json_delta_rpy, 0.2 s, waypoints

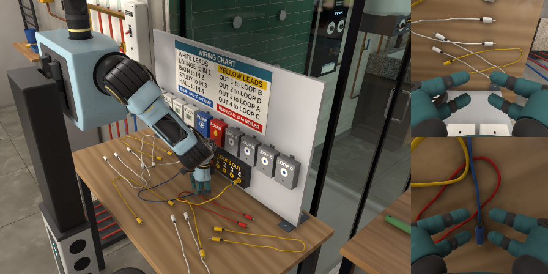R 390 -119 8, -11 5 -99, 39 92 0, 24, tips 19 -20 109, 19 20 109, -19 20 109, -19 -20 109. L 353 338 203, 3 0 -100, 0 100 0, 24, tips 19 20 109, 19 -20 109, -19 -20 109, -19 20 109. Base. Camera -283 -987 884, 55 68 -49, 78 -63 1

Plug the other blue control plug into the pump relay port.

{"right": {"position": {"x": 0.1, "y": 0.0, "z": -14.4}, "rotation": {"roll": 0.2, "pitch": 0.4, "yaw": 0.0}, "thumb": {"thumb_x": 0.0, "thumb_y": -0.9, "thumb_z": 0.0}, "index": {"index_x": 0.0, "index_y": -0.1, "index_z": 0.1}, "middle": {"middle_x": 0.0, "middle_y": -0.1, "middle_z": 0.1}, "ring": {"ring_x": 0.0, "ring_y": 0.1, "ring_z": 0.0}}, "left": {"position": {"x": -0.2, "y": -0.1, "z": 0.0}, "thumb": {"thumb_x": 0.0, "thumb_y": 0.6, "thumb_z": 0.1}, "index": {"index_x": 0.0, "index_y": -0.7, "index_z": 0.1}, "middle": {"middle_x": 0.0, "middle_y": -0.5, "middle_z": 0.1}, "ring": {"ring_x": 0.0, "ring_y": 0.6, "ring_z": 0.1}}, "base": {"forward": -0.1, "left": 0.0, "turn_left": 0.0}}
